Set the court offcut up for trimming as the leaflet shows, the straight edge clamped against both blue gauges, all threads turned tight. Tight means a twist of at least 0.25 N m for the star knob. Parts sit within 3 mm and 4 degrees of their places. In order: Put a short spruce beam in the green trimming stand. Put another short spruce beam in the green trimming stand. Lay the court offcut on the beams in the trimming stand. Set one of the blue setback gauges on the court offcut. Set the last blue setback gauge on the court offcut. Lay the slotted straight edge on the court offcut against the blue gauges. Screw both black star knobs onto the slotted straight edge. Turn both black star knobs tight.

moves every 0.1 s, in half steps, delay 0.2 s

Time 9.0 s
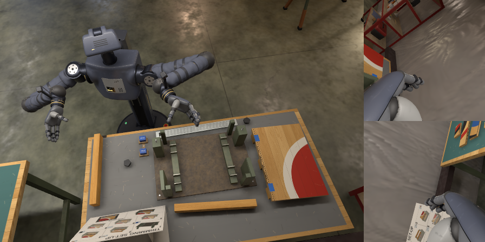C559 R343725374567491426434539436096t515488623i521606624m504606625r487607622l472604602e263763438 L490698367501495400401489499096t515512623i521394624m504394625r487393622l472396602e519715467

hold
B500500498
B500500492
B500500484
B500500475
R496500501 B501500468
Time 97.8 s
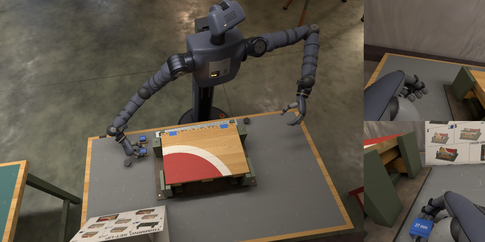C559 R422823388571569511515500401027t515526624i523568625m506568625r490540558l479540553e425783471 L629770410431567472462499593050t515486624i521421625m504421625r487420621l472418610e670720522

R500456500t502528490m499485494l500501499
R502466500i498486496r499502499l500501499 L500500500
R500480500
R500492500t502527491
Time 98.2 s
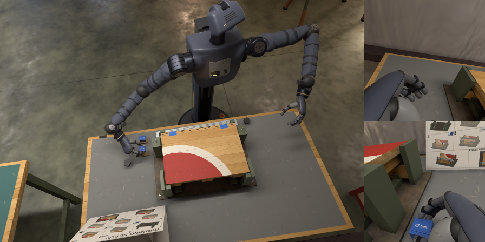C559 R422815388571570510515500401027t515526624i524568625m507568625r490541556l478541551e423781474 L629770410431567472462499593050t515486624i521421625m504421625r487420621l472418610e670720522

Rt502526491
Rm499486495
hold
R500496500 L500496500
R500488500e498486498 L500486500e500490502
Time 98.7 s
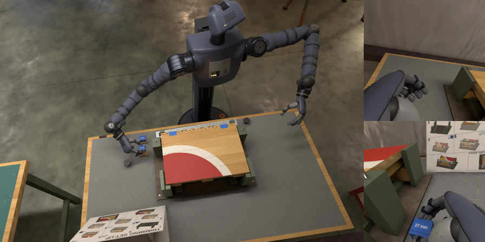C559 R422813388571569511515500401027t515526624i524568625m506568625r490543556l478542551e422781474 L628770410431567472462499593050t515486624i521421625m504421625r487420621l472418610e670720522

R500474500e498470498 L500474500e500476502
R500460500e500460498 L500462500e500462500
R500450500e498456498 L500452500e500454502
R500446500e496454501 L500446500e498454502
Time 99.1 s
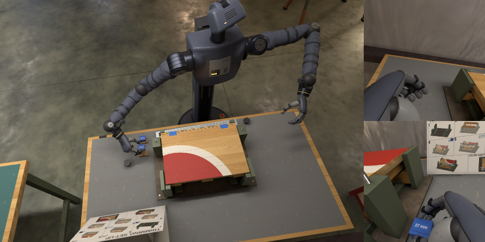C559 R422807388571569511515500401027t515526624i524568625m506568625r490543556l478542551e422775474 L628764410431567472462499593050t515486624i521421625m504421625r487420621l472418610e670715522

R500452500e498456500 L500452500e498456502
R500458500e500458498 L500458502e500458500
R500458500e500458498 L500458502e500458502
R500458500e500458498 L500458500e500458500
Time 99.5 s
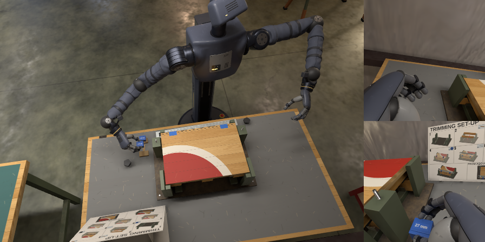C559 R422796387571569511515500401027t515526624i524568625m506568625r490543556l478542551e422765474 L628753410431567472462499593050t515486624i521421625m504421625r487420621l472418610e670705522

R500458500e500458498 L500460500e500458500
R500458500e500458498 L500458500e500458500
R500458500e500458500 L500458500e500458500
R500460502e500458500 L500460500e500458500
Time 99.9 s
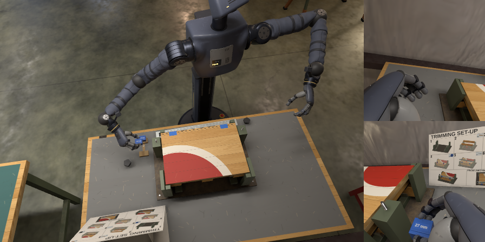C559 R422787387571569511515500401027t515526624i524568625m506568625r490543556l478542551e422756474 L628744410431567472462499593050t515486624i521421625m504421625r487420621l472418610e670696522

R500464502e502458498 L500464500e500458498
R500474500e502464498 L500474500e502464498
R500486500e502480498 L500488500e500480498
R500496500
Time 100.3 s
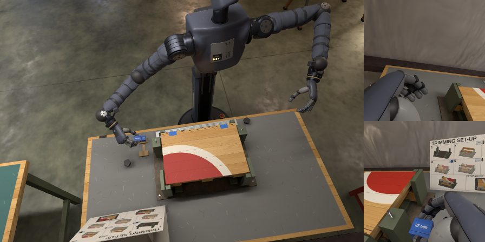C559 R422779388571570511515500401027t515526624i524568625m506568625r490543556l478542551e422747474 L628736410431567472462499593050t515486624i521421625m504421625r487420621l472418610e670687522

hold
hold
hold
B498500500
L500498500 B488500500
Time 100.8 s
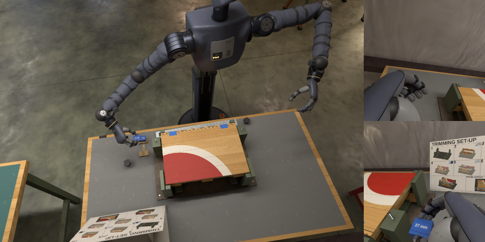C559 R422779388571569511515500401027t515526624i524568625m506568625r490543556l478542551e422747474 L628736410431567472462499593050t515486624i521421625m504421625r487420621l472418610e670687522

B473500500
R498496509500500500500 B463500500
B462500500
B472500500
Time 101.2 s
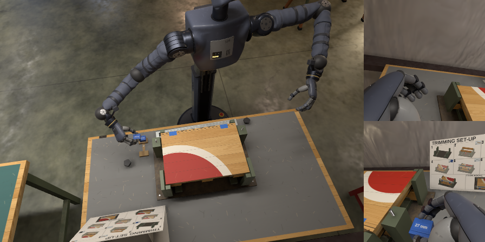C559 R420779394571570511515501401027t515526624i524568625m506568625r490543556l478542551e419746483 L627737415431567473462499593050t515486624i521421625m504421625r487420621l472418610e667687531

hold
hold
R506506480
hold
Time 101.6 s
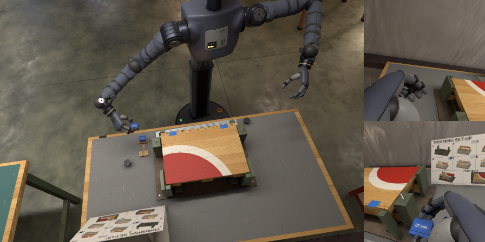C559 R416778406571569510515500401027t515526624i524568625m506568625r490543556l478542551e417746490 L623735428431567471462500592050t515486624i521421625m504421625r487420621l472418610e665686539

Rt503527491
hold
hold
hold
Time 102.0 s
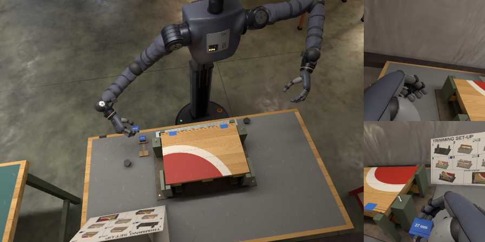C559 R417779404571569511515500401027t515526624i524568625m506568625r490543556l478542551e417746490 L624736426431567472462499593050t515486624i521421625m504421625r487420621l472418610e665687538

hold
hold
R519494504
R544492505
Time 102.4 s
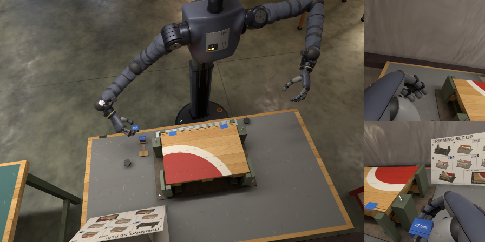C559 R417779403571570511515501401027t516526624i524568625m506568625r490543556l478542551e417746490 L624736425431567472462499593050t515486624i521421625m504421625r487420621l472418610e665687538

R571490506
R591488504
R603488504
R607488505
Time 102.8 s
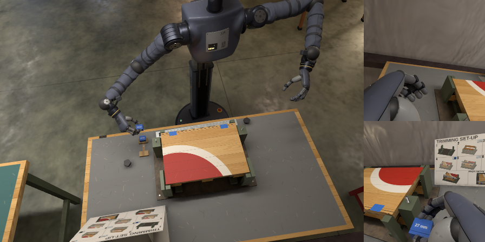C559 R429777405571570511515501401027t516526624i524568625m506568625r490543556l478542551e422750496 L623736426431567472462499593050t515486624i521421625m504421625r487420621l472418610e665687538

R607490507
R607492507
R607494505500502498500
R605494505
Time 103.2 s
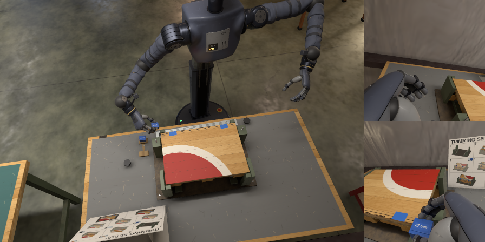C559 R452775406571570511515501401027t516526624i524568625m506568625r490543556l478542551e429754502 L624736426431567472462499593050t515486624i521421625m504421625r487420621l472418610e665687538

R599496504
R591498504
R578500505
R570502504
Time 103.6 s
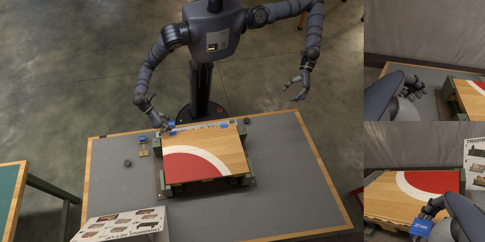C559 R475774407571569510514500401027t516526624i524568625m506568625r490543556l478542551e435758504 L624736426431567472462499593050t515486624i521421625m504421625r487420621l472418610e665687538

R578502505
R595500505e548526494
R605500505
R609500504498500498500
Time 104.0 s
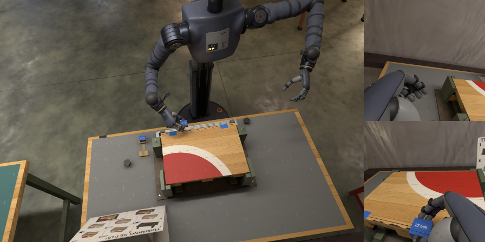C559 R493774408572569510514500401027t516526624i524568625m506568625r490543556l478542551e443763503 L623736426431567472462499593050t515486624i521421625m504421625r487420621l472418610e665687538

R609500504e548520486
R607498507e537516480
R605496505e524514469
R605496505e521512461
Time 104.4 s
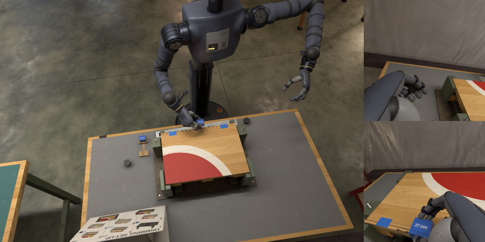C559 R517774409572569509514499401027t516526624i524568625m506568625r490543556l478542551e454767500 L624736426431567472462499593050t515486624i521421625m504421625r487420621l472418610e665687538

R599500504e523510463
R587506505e517508462
R558518505e500502471
R527526503e494500491
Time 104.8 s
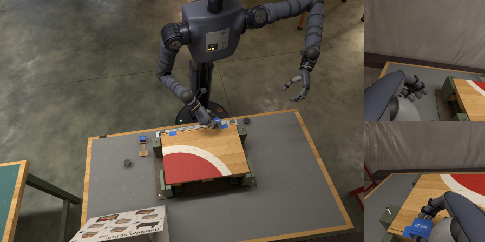C559 R539774410572569509514499401027t516526624i524568625m506568625r490543556l478542551e458770492 L624736426431567472462499593050t515486624i521421625m504421625r487420621l472418610e665687538

R506520501e498500500
Re498500502
hold
hold
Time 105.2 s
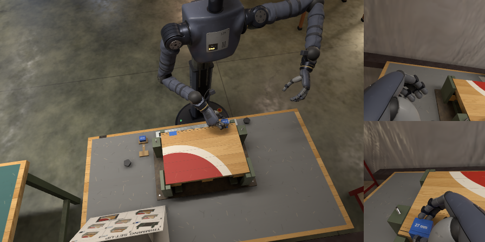C559 R545778411572569509514499401027t516526624i524568625m506568625r490543556l478542551e458770490 L624736426431567472462499593050t515486624i521421625m504421625r487420621l472418610e665687538

R500508498
R498516498
R498518498
R498518498500500502500
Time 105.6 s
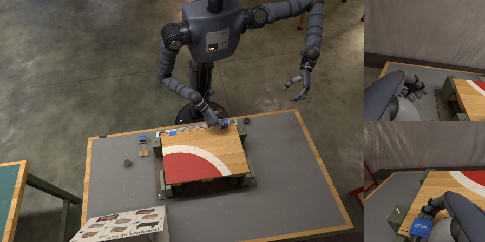C559 R545779411572569509514499401027t516526624i524568625m506568625r490543556l478542551e457770491 L624736426431567472462499593050t515486624i521421625m504421625r487420621l472418610e665687538

R499514496
R501508494
hold
hold
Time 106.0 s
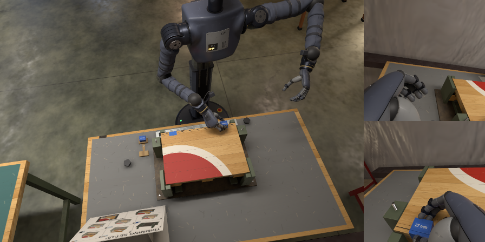C559 R545783410571569509514499401027t516526624i524568625m506568625r490543556l478542551e457770490 L624736426431567472462499593050t515486624i521421625m504421625r487420621l472418610e665687538

R500500498
hold
Rt502520494i499489497m499490496
Rt501507499i500496499m500496499
